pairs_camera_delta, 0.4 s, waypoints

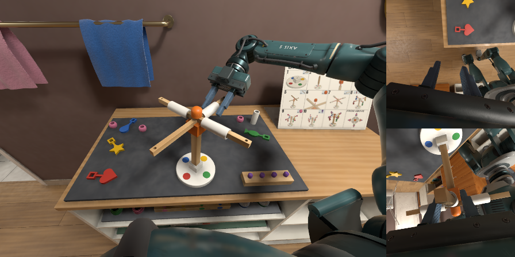R 56 -57 426, -51 86 -6, 76 42 -48, 39. L -391 -4 241, 2 69 72, 98 15 -16, 42. Base. Head -17 41. Camera 1317, 0 -75 -66

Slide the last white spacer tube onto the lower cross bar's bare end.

R: position x=+6 y=-11 z=+1 rotation rx=+0.0 ry=-0.2 rz=-0.7 grip=+3 | L: position x=+0 y=+0 z=+0 | base forward=+0 left=+0 turn_left=+0.0
